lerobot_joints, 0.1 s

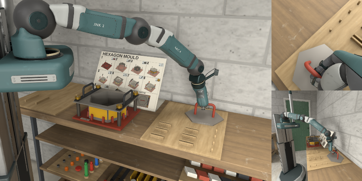R joints -17 91 33 35 140, 791 241 81, 56 58 -59, -19 -60 -78, 0, tips 17 47 120, 21 55 124, 5 46 121. Torso joints 868. Base. Camera 187 -750 553, 21 91 -35, 98 -22 3
{"j1.pos": -17.4, "j2.pos": 91.1, "j3.pos": 33.2, "j4.pos": 35.0, "j5.pos": 139.7, "grip.pos": 0, "thumb_x.pos": 16.8, "thumb_y.pos": 47.0, "thumb_z.pos": 119.6, "index_x.pos": 21.4, "index_y.pos": 54.9, "index_z.pos": 124.2, "middle_x.pos": 4.7, "middle_y.pos": 45.8, "middle_z.pos": 121.4, "t1.pos": 868.2, "forward.pos": 0.0, "left.pos": 0.0, "turn_left.pos": 0.0}

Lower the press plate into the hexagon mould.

{"j1.pos": -17.3, "j2.pos": 86.4, "j3.pos": 39.6, "j4.pos": 33.0, "j5.pos": 139.5, "grip.pos": 0, "thumb_x.pos": 18.8, "thumb_y.pos": 69.0, "thumb_z.pos": 107.6, "index_x.pos": 19.4, "index_y.pos": 29.0, "index_z.pos": 111.2, "middle_x.pos": 4.7, "middle_y.pos": 38.8, "middle_z.pos": 118.4, "t1.pos": 868.5, "forward.pos": 0.3, "left.pos": 0.0, "turn_left.pos": 0.0}
